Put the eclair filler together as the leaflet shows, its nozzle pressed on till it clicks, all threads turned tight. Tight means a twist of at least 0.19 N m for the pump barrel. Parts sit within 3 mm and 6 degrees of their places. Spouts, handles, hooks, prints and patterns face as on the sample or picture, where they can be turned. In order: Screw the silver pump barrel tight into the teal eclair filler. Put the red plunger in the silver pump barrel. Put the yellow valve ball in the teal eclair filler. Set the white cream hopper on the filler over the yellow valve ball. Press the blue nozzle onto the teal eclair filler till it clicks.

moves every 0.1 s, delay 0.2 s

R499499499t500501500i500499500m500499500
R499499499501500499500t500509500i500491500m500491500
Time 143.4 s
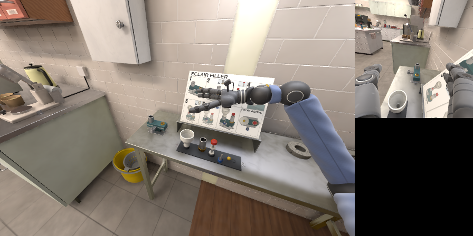C535 R526569385408525531531496595153t500408677i515590678m485590678e661620301

R499500498503499497500t500512500i500488500m500488500
R499502497506498494500t500511500i500489500m500489500
R499504497509496491500t500509499i500490499m500490499
R500506497511495489500t500507500i500489500m500489500
R501506497513495488500t500506500i500489500m500489500
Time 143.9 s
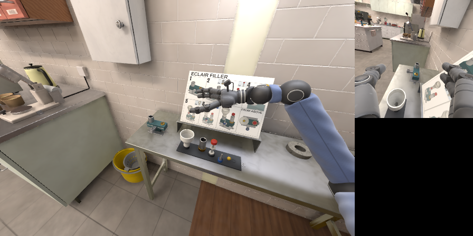C535 R526570384409528531530490595137t500419677i515579679m485579679e661618302

R501507496513494487500t500506500i500489500m500489500
R501507496513493487500t500507500i500489500m500489500
R500507497512493487500t500507500i500489500m500489500
R500506497512493487500t500508500i500489500m500489500
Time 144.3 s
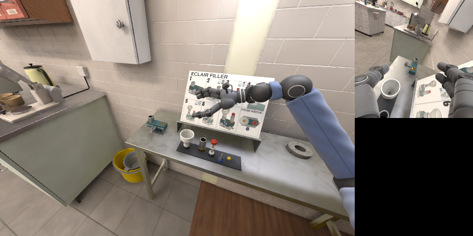C535 R527573383412536530521471594119t500427677i515568678m485568678e663612304

R500507496512492487500t500508500i500489500m500489500e509476502
R501507496512491487500t500509500i500488500m500488500e514469498
R501506496512491487500t500509500i500488500m500488500e511472500
R501507496512491487500t500509500i500488500m500488500e507476502
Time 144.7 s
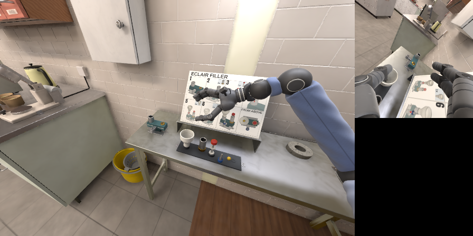C535 R528578382417547528501450587094t500437677i515553678m485553678e665603306

R500507497511491488500t500509500i500488500m500488500e508472501
R500506497511490488500t500510500i500495500m500495500e507473501
R501506496511490488500t500511500i500494500m500494500e506472501
R500507496510489488500t500512500e506470501
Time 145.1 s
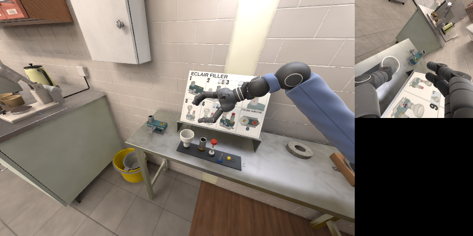C535 R529581381422557527480437575070t500447677i515540678m485540678e669591307

R500507497510489488500t500507500i500499500m500499500e506469500
R501507497510488488500t500508498i500493498m500493498e505469500
R501507496509488488500t500504500i500499500m500499500e501474504
R500507496509488488500t500507499i500495499m500495499e501473503
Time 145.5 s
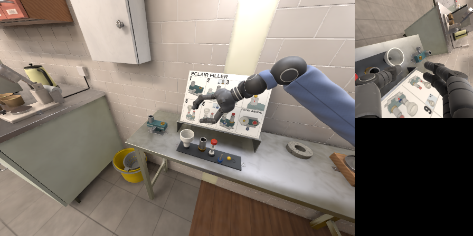C535 R529585380429566525457432559053t500460677i515535678m485535678e671579309

R500507497509488488500t500512497i500493498m500493498e500473503
R501506497509487488500t500501500i500502500m500502500e501467500
R500507496508487489500t500497501
R500506496507486489500e498476505
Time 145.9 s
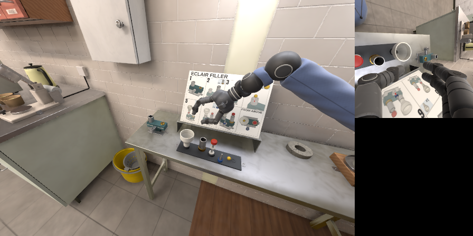C535 R531589379436574522437434540040t500467676i515530677m485530677e671566311

R500508497507486489500e495472504
R501506497507486489500e496470503
R500506496507486489500e495469503
R500508496506485489500e493473505
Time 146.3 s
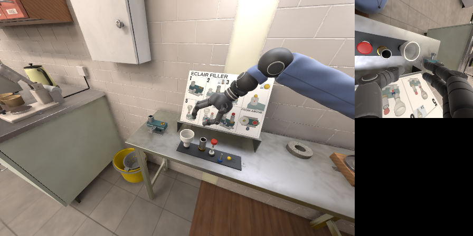C535 R531593378444581519421441518046t500465677i515533678m485533678e669554313

R500507497506485489500e492475506
R501507497506485489500e492474505
R500507496505485490500e491469503
R500507496504484490500e491469503
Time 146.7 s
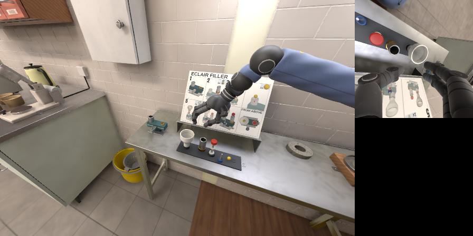C535 R532596377452586516412452497047t500465677i515534678m485534678e666542315

R500507496504484490500e489476506
R500507497504484490500e488473505
R500508497504484490500e486474506
R501507497503484490500e486476506
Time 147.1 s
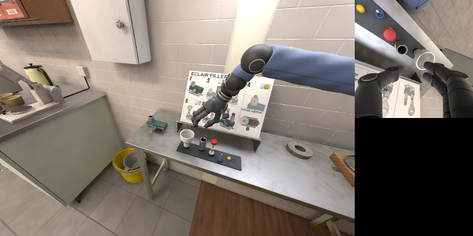C535 R533601375463592512410468470047t500465677i515534678m485534678e661530317

R500507496502483491500e484473505
R500507497502483491500e483475506
R500507497502483491500e484482508
R500507497502483491500e481477507
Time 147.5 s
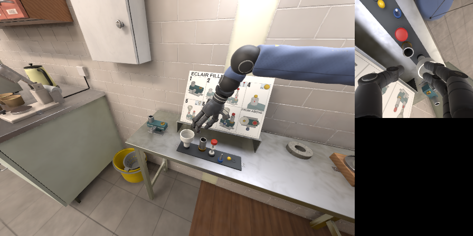C535 R534604374473596509417481447047t500465677i515534678m485534678e655517320

R500507497501483491500e479474506
R500507496500483491500e480481508
R500508496500483492500e482488509
R500508497500483492500e478479507
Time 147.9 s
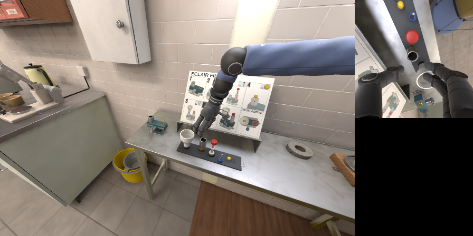C535 R535608373484598506432493427047t500465677i515534678m485534678e646507323

R501507497499483492500e475475506
R500506496498484493500e477483507
R499505497499487494500
R500504498499492496500
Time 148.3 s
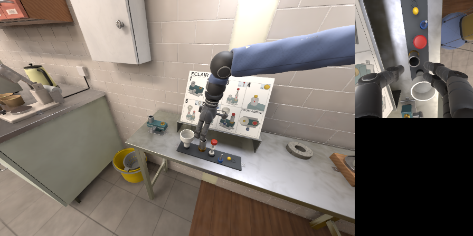C535 R536612372494600502452499412047t500465677i515534678m485534678e636498326

R500501499500496498500
hold
hold
hold
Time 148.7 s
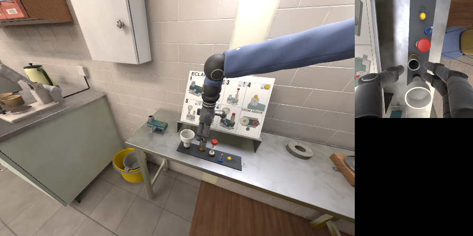C535 R537614371500600500464500407047t500465677i515534678m485534678e631496328

hold
hold
R498498498
R497498498
hold
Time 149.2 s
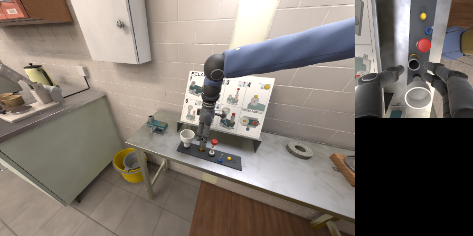C535 R537614371500600500464500407047t500465677i515534678m485534678e631495328

hold
hold
R500503499
R500508500
R501516500
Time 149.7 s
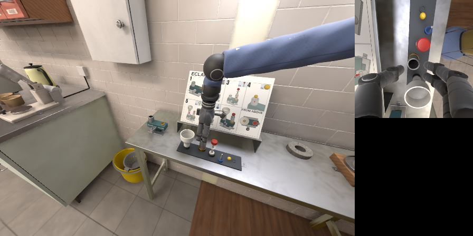C535 R536614371500600500464500407047t500465677i515534678m485534678e631495328

R501521500
R500519500
R499514500
R499509499e499505503
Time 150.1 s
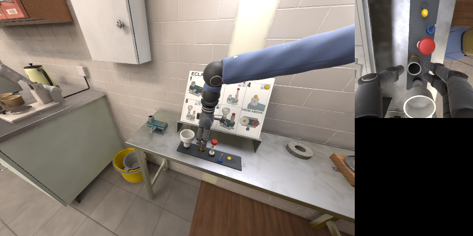C535 R537622372500600500464500407047t500465677i515534678m485534678e631500330

R499506498
R499502499
R499501499
hold
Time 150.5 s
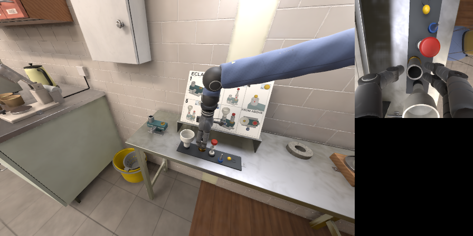C535 R537626372500600500464500407047t500465677i515534678m485534678e631502332

hold
Rt500504500i500497500m500497500
Rt500505500i500496500m500496500
Rt500505500
Rt500505500i500496500m500496500
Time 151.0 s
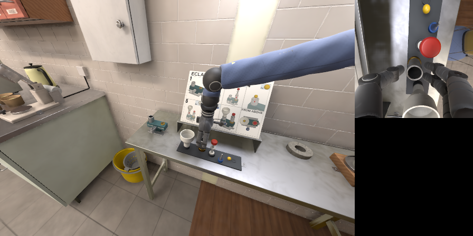C535 R537626372500600500464500407046t500465677i515533678m485533678e631502332

Rt500505500i500496500m500496500
Rt500505500i500496500m500496500
Rt500505500i500496500m500496500
Rt500500499i500501500m500496500
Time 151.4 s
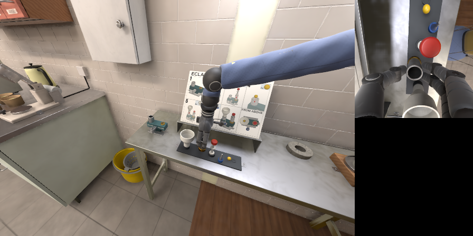C535 R537626372500600500464500407033t500472677i515528678m485528678e631502332

Rm500496500
Rt500499500m500496500
Rt500504500i500498500m500499500
Rt500508498i500494499m500498499
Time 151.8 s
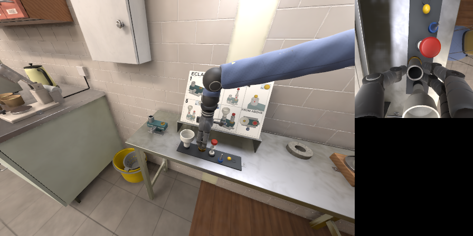C535 R537626372500600500464500407032t500472676i515528678m485524678e631502332

Ri500495499
Rt500507498i500495499m500496499
Rt500507498i500494499m500495499
Rt500508497i500493498m500494498
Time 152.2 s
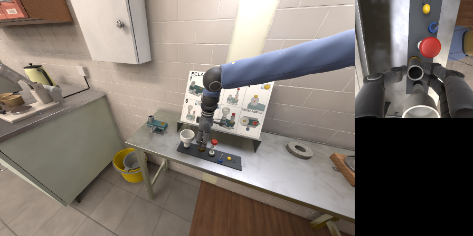C535 R537626372500600500464500407029t500475676i515527678m485524678e631502332

hold
R499497499t500509497i500492498m500493498
R499491499m500494498
R499482499
R499468501
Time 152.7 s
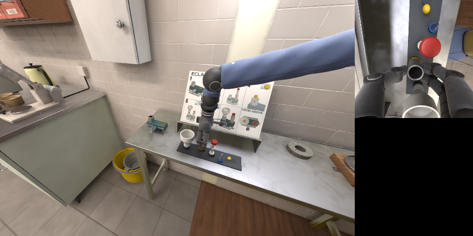C535 R537626372500600500464500407028t500475676i515527678m485523678e631502332

R500456504499499499500m500493498e500478487
R499449509499498499500t500511497i500490498m500492498e496473486
R496449515500496500500t500512496i500489497m500491497e491471487
R487456521500491500500t500513496e476463490
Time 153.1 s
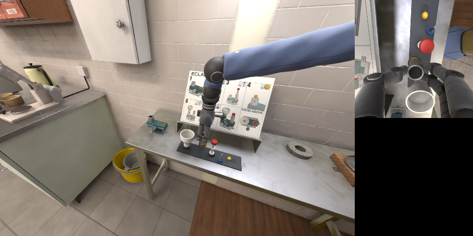C535 R538614373500600500465500406028t500475676i515527678m485523677e631496328

R478466524500485499500e465466498
R471476523500482499500e463478507
R468486521500481500500e467490512
R469492520500481500500e468494513
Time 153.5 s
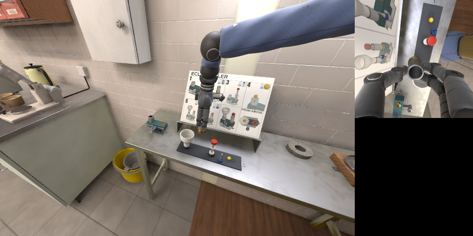C535 R533596381500600500477500403027t500476676i515527678m485523677e621481324

R469495518501481500500e468497513
R467497517501481500500e467498513
R467498516501481500500e467499513
R467498517501481500500e466499512
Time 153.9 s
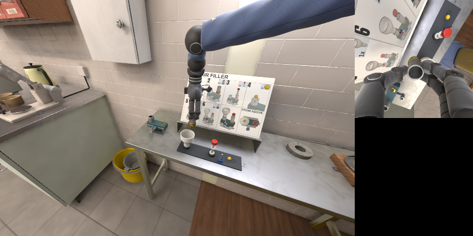C535 R520592390500600499506499400027t500476676i515527678m485523677e607477329

R467498517501481500500e466499511
R467499516500481500500e467504513
R467499516500481501500e469508514
R467499517501481501500
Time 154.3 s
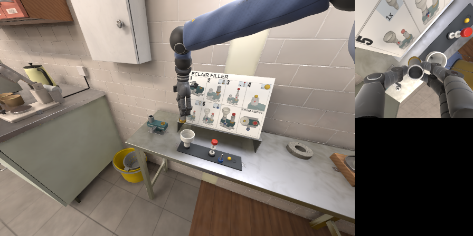C535 R506592397501600500534499406027t500476676i515527678m485523677e592475333

R467499517501481500500
R467500515501481500500
R466502514501481500500
R466505513500481500500
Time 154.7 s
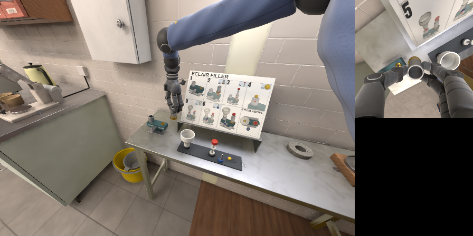C535 R493592405500600499559499419027t500476676i515527678m485523677e577477337

R466510511500481500500
R468517504501484500500
R473522497501488501500
R483521492501493501500
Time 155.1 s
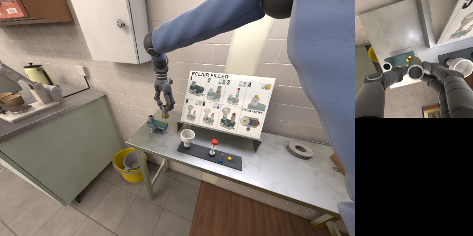C535 R479595411501600499579499439027t500476676i515527678m485523677e560479340

R492515491
R497506494
R499501497500500500500t500512496i500488496
hold
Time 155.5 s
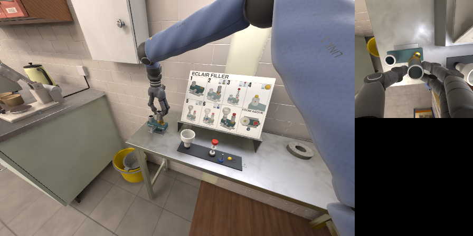C535 R471604409500600500586500449027t500476676i515527678m485523677e556483343

hold
R502499502
R506500505
R509502508
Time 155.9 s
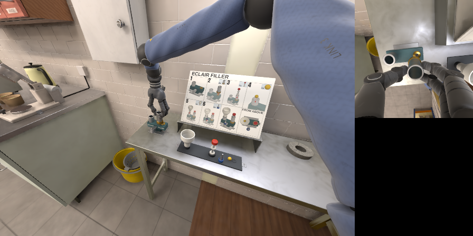C535 R471605408500600500586500449027t500476676i515527678m485523677e556483343

R509503508
R507503506
R504504503
R501504500501500500500
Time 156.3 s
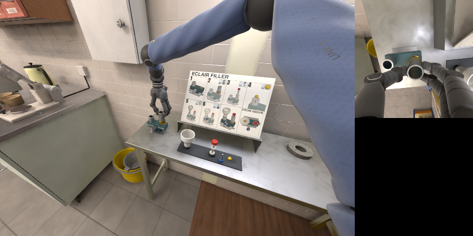C535 R474606412500600500586500449027t500476676i515527678m485523677e557484344

R499503499
hold
hold
hold
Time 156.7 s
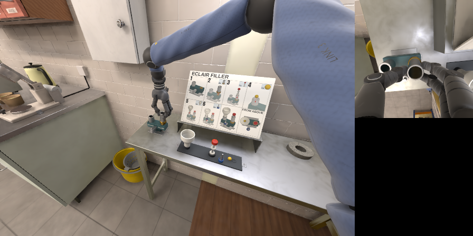C535 R476608413500600500586500449027t500476676i515527678m485523677e558485344

R499499499500513500500t500510497i500489497m500492498
R500499500500528500500i500490497m500493498e503511507
R500499500500542500500t500509497m500494498
R500498499500550500500i500491497
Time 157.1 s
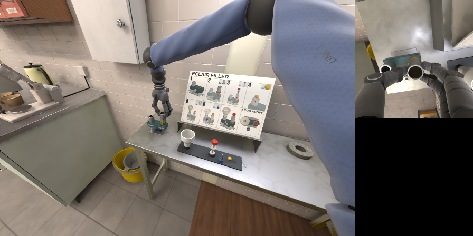C535 R476608413500600500579500438027t500475676i515527678m485523677e559486345

R500499499500552500500t500508497
R501499499500552500500t500508498m500495499e506521511
R500499499500552500500i500492498
R500499498500552500500
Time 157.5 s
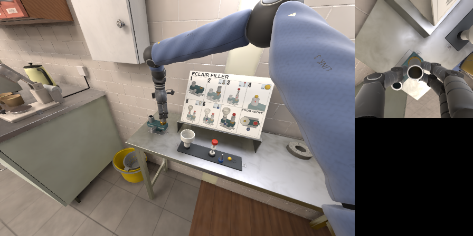C535 R476608413500600500519500402028t500475676i515526678m485523677e563494349

R499499498500551500500e503519509
R500499498499550500500
R500498498499550500500i500492497
R500499498500549499500e502516506
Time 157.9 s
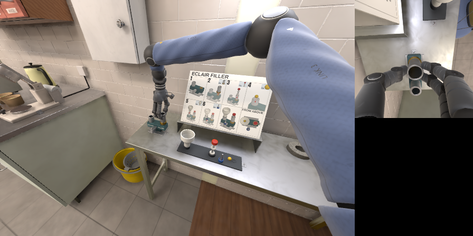C535 R477608413500600500446500416028t500475677i515527678m485523678e566501352

R499499498500549499500
R498499497500550500500
R499499498500549500500e501514505
R499499498500546500500e497500500
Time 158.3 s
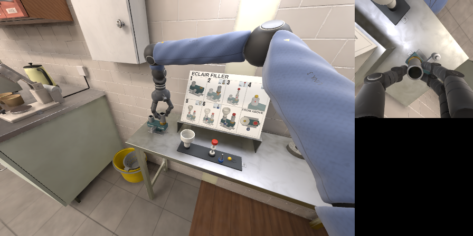C535 R477608412500600500403500474028t500475677i515527678m485523678e568508355

R498498498500544500500e496496499
R498498497500544500500
R498499497500544500500e498504502
R498499499500544500500e497499500
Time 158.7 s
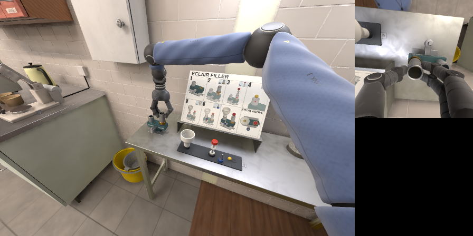C535 R477608412500600500409500541028t500475677i515527677m485523678e569509356

R497498499500546500500
R498499498500547500500e499509503
R498499499500542500500e497495498
R498498499500534500500e494482493
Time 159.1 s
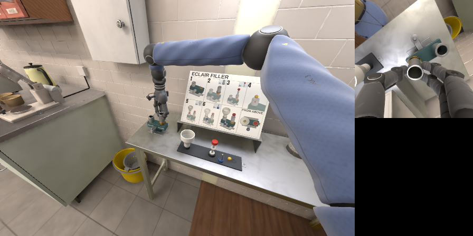C535 R476609412500600500454500589028t500475677i515527677m485523678e569510356

R498498498500520500500e494486495
hold
hold
hold
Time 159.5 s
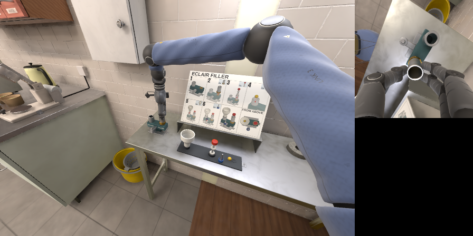C535 R476609411500600500493500600028t500475677i515527677m485523678e567506354

hold
Rt500506498i500494499m500496499e498498499
Rt500502500i500498500m500499500e496495498
Rt500499500i500501500m500501500
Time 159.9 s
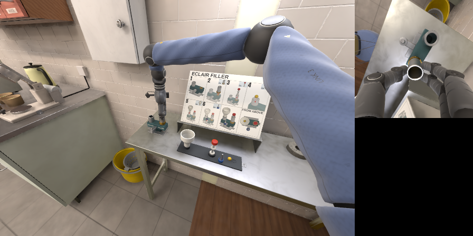C535 R476609411500600500493500600028t500475677i515527677m485523678e567505354

R499499499501497500500t500498500i500502500m500502500
R499499499500486500500t500497500i500503500m500504500
R500499499500473500500t500496500i500504500m500505500e495492497
R500499500500460500500t500493500i500506500m500507500
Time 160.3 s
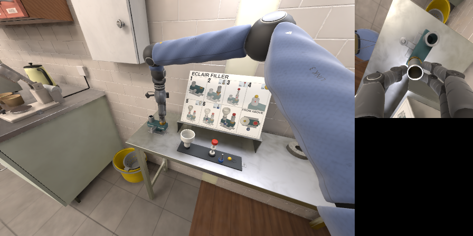C535 R476609411500600500489500599031t500473677i515529678m485525678e567503353

R500498499500452500500i500504500e494485493
R500498499500449500500i500501500
R500498500500449500500i500499500e491484492
R500499500500449500500
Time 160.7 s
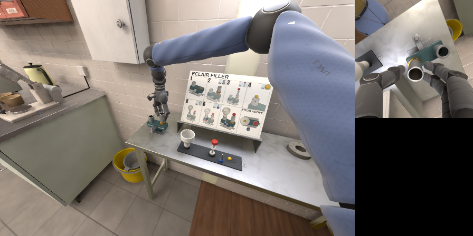C535 R477609412500600500434500575044t500466677i515534678m485531678e565498351

R499499500501448500500
R499499500501447500500t500501500e487483491
R500499501500447500500
R499498500500446500500
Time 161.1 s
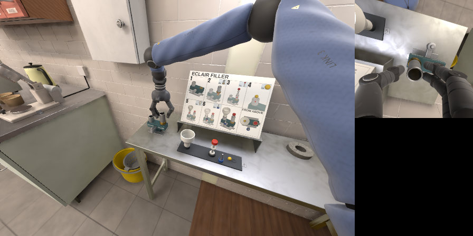C535 R477609412500600500400500508045t500466677i515533678m485532678e562490347

R499499500500445500500e482483489
R498499500500445500500
R498498500501446500500
R498499500501446500500e481485488
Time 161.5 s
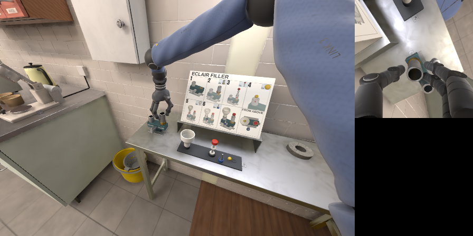C535 R477609413500600500425500434044t500467677i515533678m485532678e556482342

R498498500500446500500
R497499499500446500500
R498499499500446500500e479487488
R498499499501446500500
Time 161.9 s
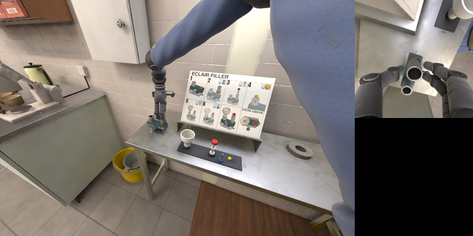C535 R476608413500600499495499400044t500467677i515533678m485532678e548474336

R498498498501446500500
R498499498500445500500
R498498499500446500500e475493487
R498499498500447500500e481495490
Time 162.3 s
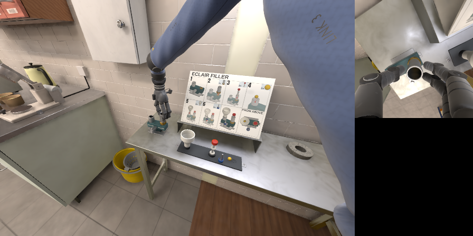C535 R476609413500600500568500427044t500467677i515533678m485532678e539468330

R499498497500449500500e491499497
R500499498500451500500e499502502
R500500498500451500500e501503503
R500499498500450500500e501503503
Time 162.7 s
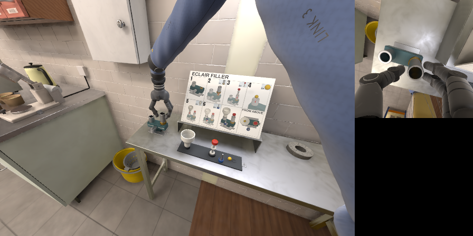C535 R476609413501600500600499496044t500467677i515533678m485532678e532465325

R500498497500451500500e501502502
R500498497500453500500t500506500i500495500m500495500e502503503
R500499498500459500500e506505507
R500499499500467500500t500506500i500495500m500495500e510508510
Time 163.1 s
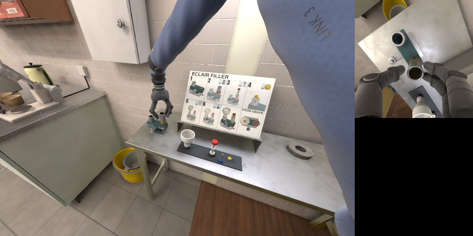C535 R476609412500600500577500563043t500467677i515533678m485532678e532464325

R500499499500482500500t500506500i500495500m500495500e510508510
Rt500506500i500495500m500495500e507508509
Rt500506500i500500499m500501500
R498499499500505500500t500503498i500498499m500498499e509510510
